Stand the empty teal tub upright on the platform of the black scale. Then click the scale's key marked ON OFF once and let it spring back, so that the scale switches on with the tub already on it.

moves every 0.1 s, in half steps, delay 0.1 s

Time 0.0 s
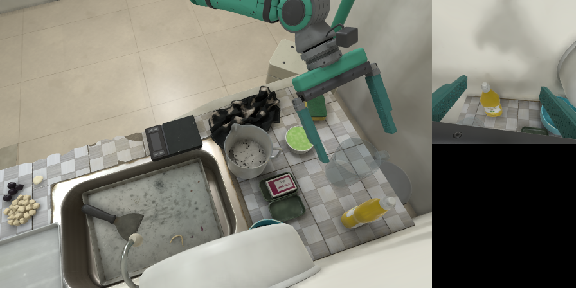C564 R567623306540555427409521466128e474607427

hold
R489510498502504501500
R473528494506510502500
R455544488511516502500
R443556485514522504500
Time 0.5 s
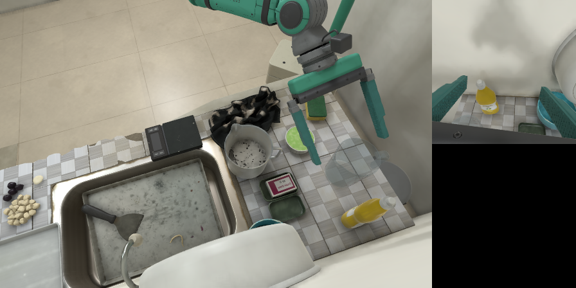C564 R562627305536557427407522471128e474607428

R440560485516526505500
R445562486517528504494
R448560485518530505500
R449558486517530506481
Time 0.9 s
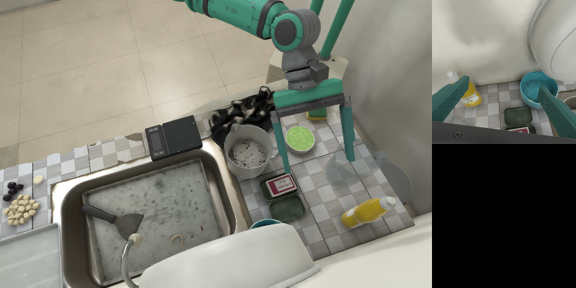C564 R550640302521567429403522493122e474608427

R451558487517530506500e508482469
R453556488518530505481
R453556488518528505500
R453558488517528506478
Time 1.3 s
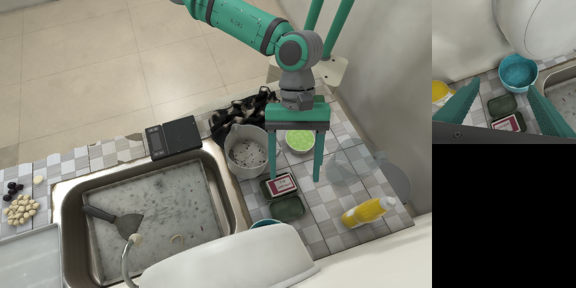C564 R539653299503577436403518517084e475605421

R451560487517530506500
R449564486518530505478
R448568485518528505500
R447570482516526505500
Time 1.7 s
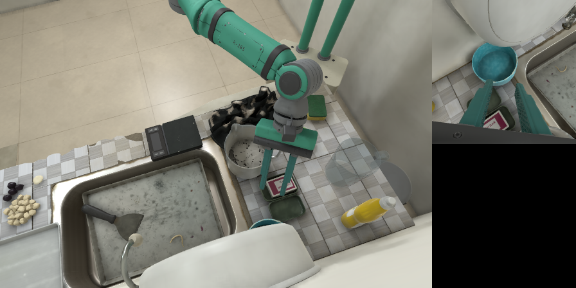C564 R528667297487584448409511540040e478606412

R455564481511518505500
R470552480e507518481
R483532489e503510492
R493514493500502500500
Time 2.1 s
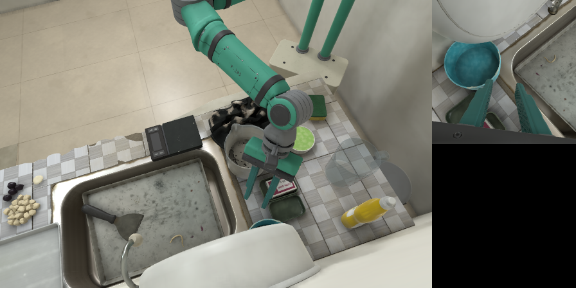C564 R519680293480587456414506550040e481610405

hold
hold
hold
hold
R498516484
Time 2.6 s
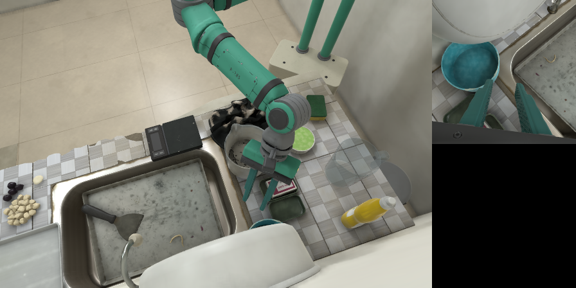C564 R519681292480587456414506551040e481610405

R496534469
R497548457
R494554453
R494564451
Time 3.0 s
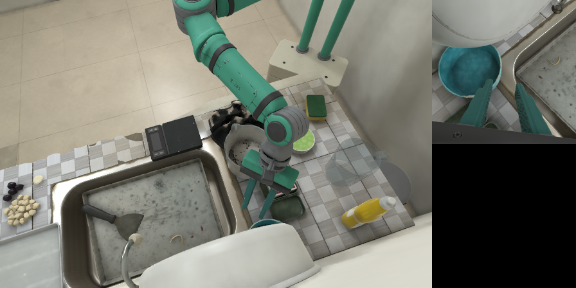C564 R518687286480588456414506551040e483615400

R490566453
R488562459
R488552466
R491540477
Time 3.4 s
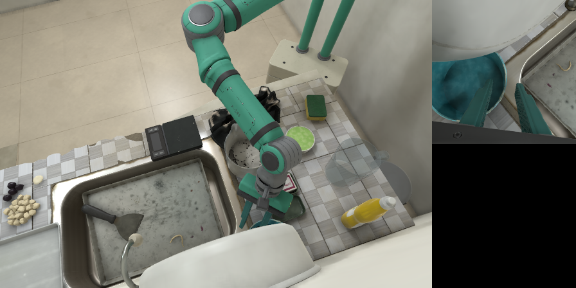C564 R516701276480588456414506551040e488624393

R495530485
R495516492
hold
hold
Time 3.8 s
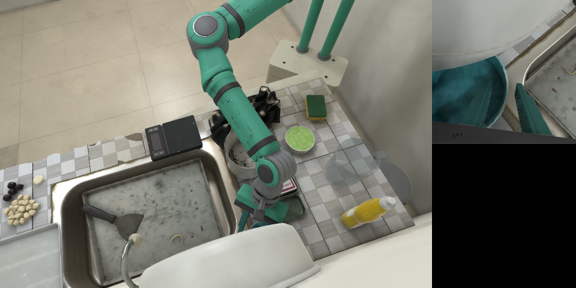C564 R515708273480588456414506551040e490628391

R500500500500500500460
hold
hold
hold
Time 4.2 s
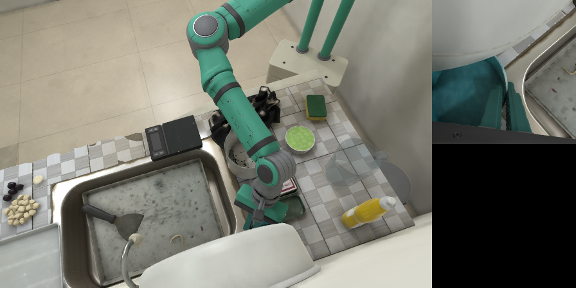C564 R515708273480588456414506551007e490628391

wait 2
R497488505
R492478512e487480513
R483474522
R476476534
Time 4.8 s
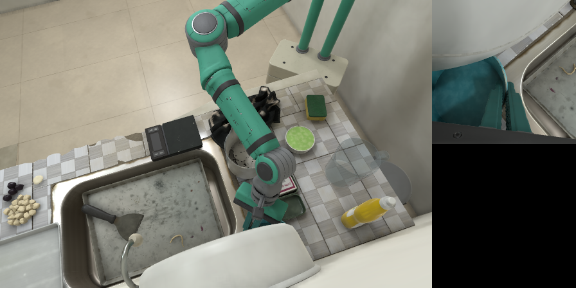C564 R514705274480587456414505551007e489626392

R466480545
R457484551500502500500
R446488558500506500500
R439490565500508500500e468488568
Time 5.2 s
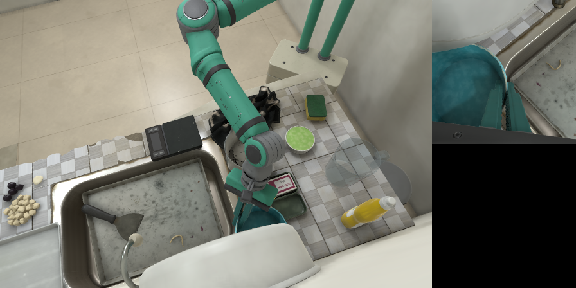C564 R507701283479587456414506551007e483623402

R431492567500510500500e471486571
R424492565501512498500e472488573
R417492563501514498500e478490571
R415490562500514500500e480490568
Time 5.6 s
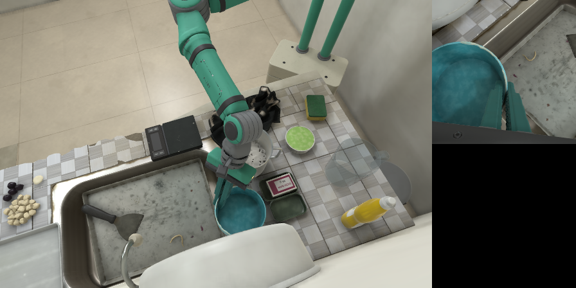C564 R492699298476587457418506557007e477621418

R417490563500514500500
R422490569500514500500
R433490578502514501500
R442490586502516501500
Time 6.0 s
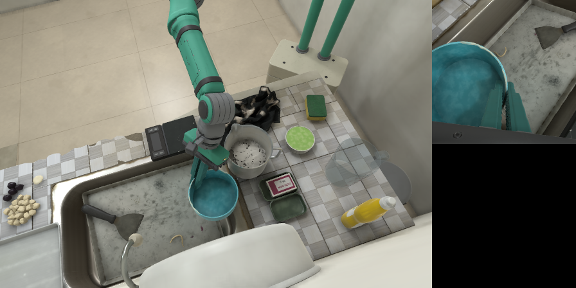C564 R474697313472587460425506566007e473619434

R450492592500516500500
R457494596501516498500e498486587
R465494599501514498500
R471494600500514500500
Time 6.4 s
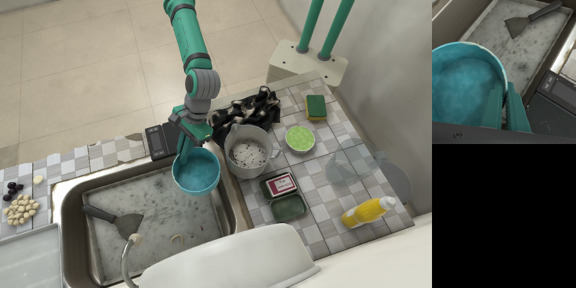C564 R463695333467587464433506574007e472617453

R474496602502514501500
R478496600503512499500
R481496595501510498500
R483498585500508500500
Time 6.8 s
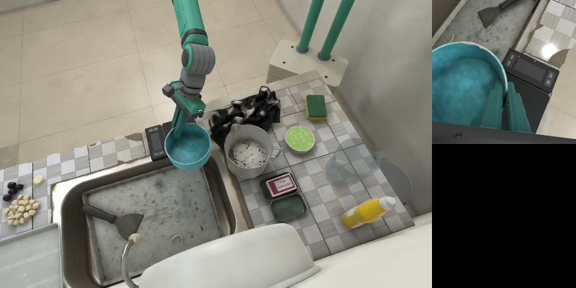C564 R457694355464587467441505580007e474615474

R488498566500506500500
R491498547500504500500
R494500525
R498500506501502498500
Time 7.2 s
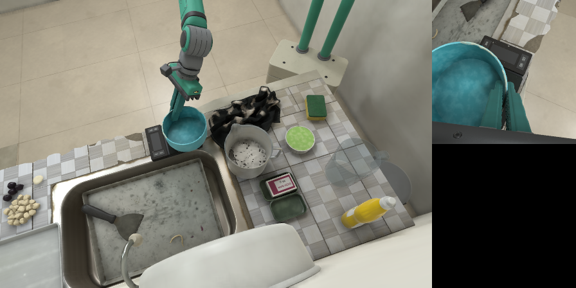C564 R455693371462587469445506583007e479614488

hold
hold
R490510505
R479520510
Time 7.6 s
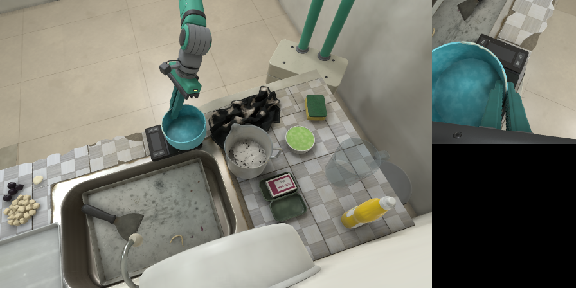C564 R454693371462588470446506584007e479614488

R478524512
R481526511499500502500
R488524507
R494518501
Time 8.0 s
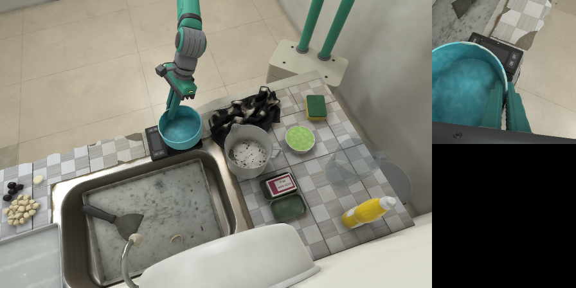C564 R450698374462587469445506584007e480617491

hold
R500502500
hold
hold
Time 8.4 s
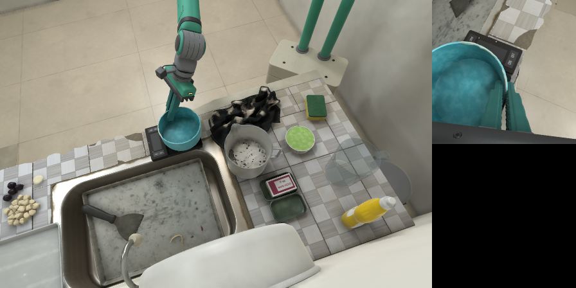C564 R449701374462587469445506584007e480618491

R500502500500500500528
hold
hold
hold
hold
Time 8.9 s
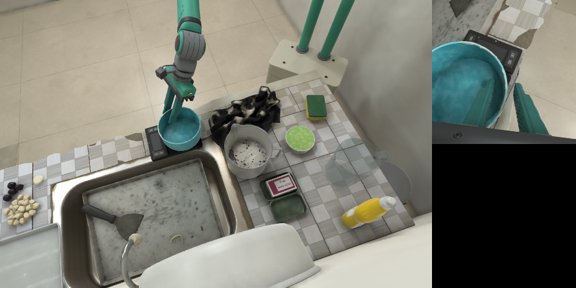C564 R449701374462587469445506584035e480619491

hold
R500476500
R498450499
R495434497499504497500
R487430491497508493490
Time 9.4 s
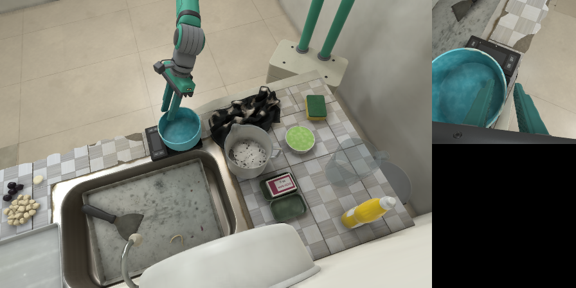C564 R449694374462587469446506584035e480615491

R464446482494514487500e494468484
R442472472492520483483e488490471
R433492467490522482500e488510464
R440506468489524481491e488522464
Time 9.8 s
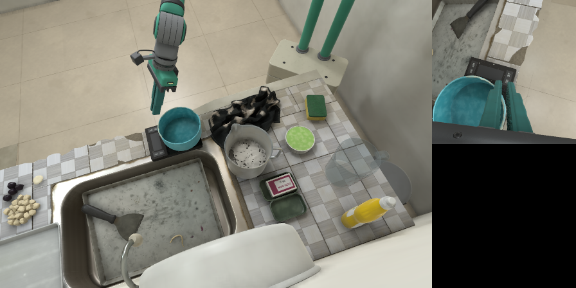C564 R440684370468589469458515589009e478609488

R452530474489524481500
R468556479490522482500
R486570489493516488500
R502570494494510494500
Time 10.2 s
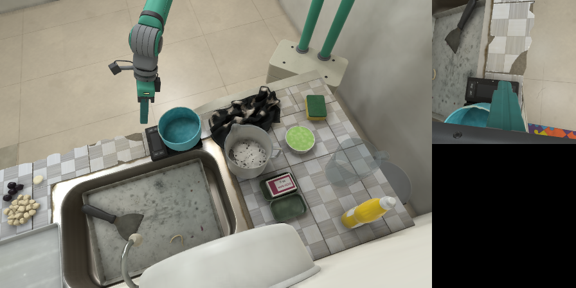C564 R430693364475591467476527593000e476617480

R506556499
R504540500500502500500e503518499
R503522499
R503506499
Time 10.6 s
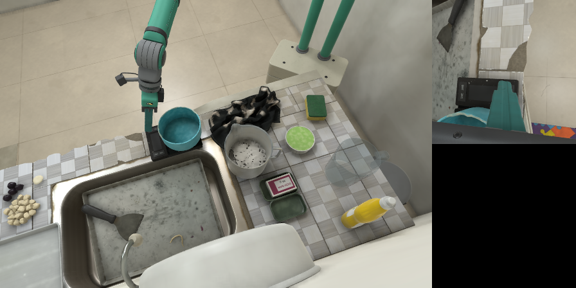C564 R431704364476591467480529594000e477625480

R502500501
hold
hold
R500504500
R498508499
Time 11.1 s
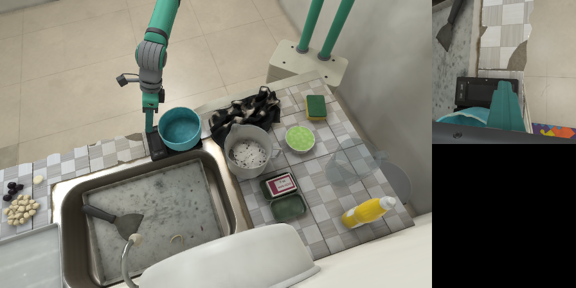C564 R432704364476591467480529594000e477625480

R498510499
R500510500
R500510500
R500510500
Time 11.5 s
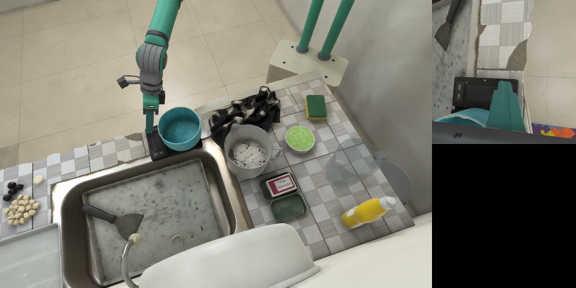C564 R432706364476591467480529594000e477627479

R500500500
hold
hold
hold
hold
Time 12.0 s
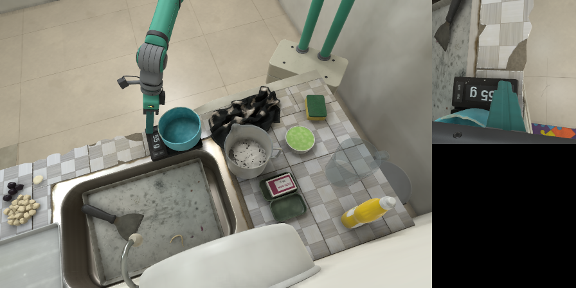C564 R432706364476591467480529594000e477627479

hold
R500498500
R500484500
R500470500
R500476500
hold
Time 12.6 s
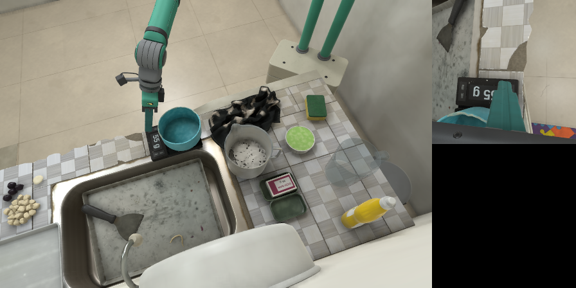C564 R431702364476591467480529594000e477625480

hold
hold
R501474503
R503448507
R504430512505494503500
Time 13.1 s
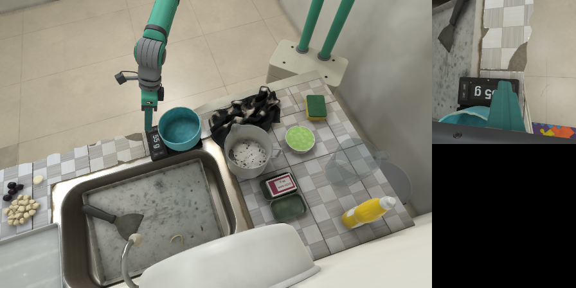C564 R432700364476591466480529594000e477623480

R506424513511488509539e496434502
R505428515516484513500e497428498
R505436515517480514540e497434493
R505442515519478515540e500436493
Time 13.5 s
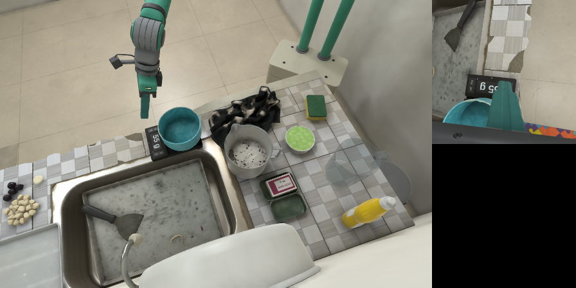C564 R433684367473592471471521593000e476611481

R505442518521480516540
R504448517517484514540
R505456515512486510540
R502474508507492504540
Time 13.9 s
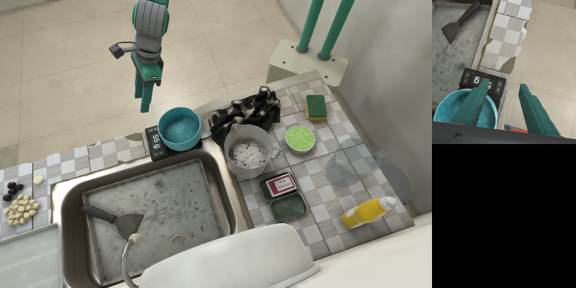C564 R434672371466592479456504590056e477598480

R501492503502498501540
R501500498500500500533
hold
hold
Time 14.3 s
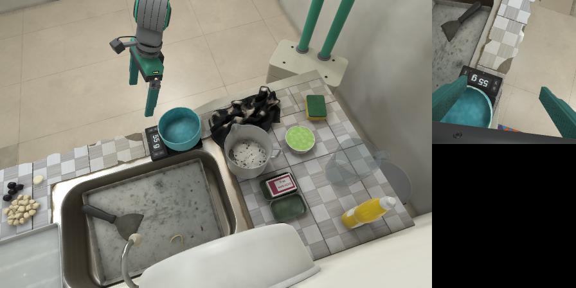C564 R434668372464591481453500588128e477595481

hold
hold
hold
hold
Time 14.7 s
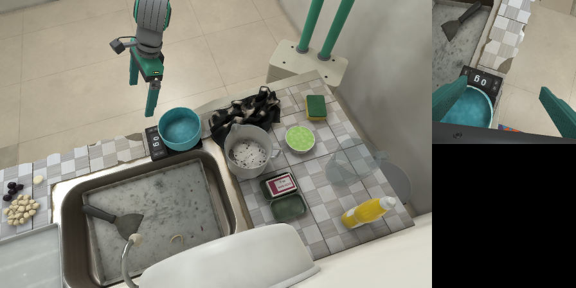C564 R434668372465591481453500588128e477595481

hold
hold
hold
hold
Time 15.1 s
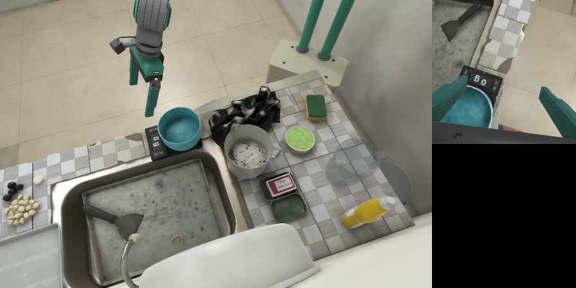C564 R434668372465591481453500588128e477595481

done
